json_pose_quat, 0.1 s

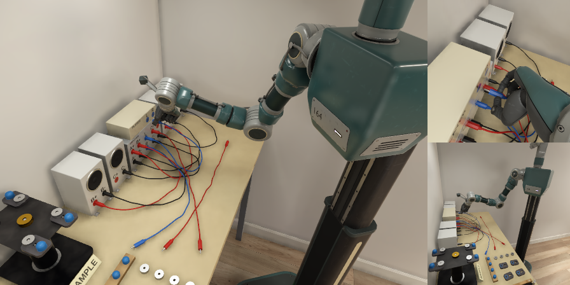R 429 -516 148, 43 -7 -90, -56 -80 -21, 2, tips 18 34 106, 19 58 107, 7 45 63, -10 43 56, -22 42 51. Base. Camera 475 440 776, -22 -77 -60, -97 25 4
{"arm": {"position": [0.429, -0.516, 0.148], "rotation": [0.037, -0.923, 0.313, -0.221], "gripper": 0.002, "thumb": [0.018, 0.034, 0.106], "index": [0.019, 0.058, 0.107], "middle": [0.007, 0.045, 0.063], "ring": [-0.010, 0.043, 0.056], "little": [-0.022, 0.042, 0.051]}, "base": [0.000, 0.000, 0.000]}

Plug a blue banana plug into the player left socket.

{"arm": {"position": [0.434, -0.518, 0.146], "rotation": [0.039, -0.922, 0.321, -0.213], "gripper": 0.000, "thumb": [0.019, 0.038, 0.105], "index": [0.019, 0.054, 0.106], "little": [-0.021, 0.041, 0.051]}}
